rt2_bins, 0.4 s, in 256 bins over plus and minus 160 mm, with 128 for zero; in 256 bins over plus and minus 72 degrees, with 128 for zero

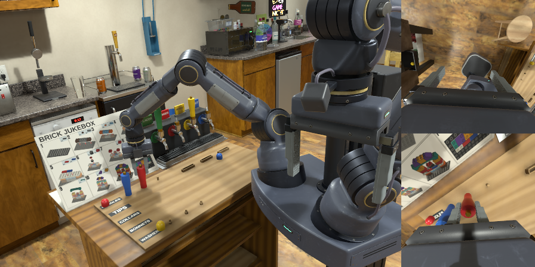R 491 -455 85, 0 0 -100, -99 13 0, 32. L 331 370 428, 0 0 -100, 42 -91 0, 110. Base. Camera 631 677 674, -31 -87 -38, -93 36 -8

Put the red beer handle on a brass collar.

0 125 126 162 128 127 134 205 128 128 128 128 128 128 0 128 128 128
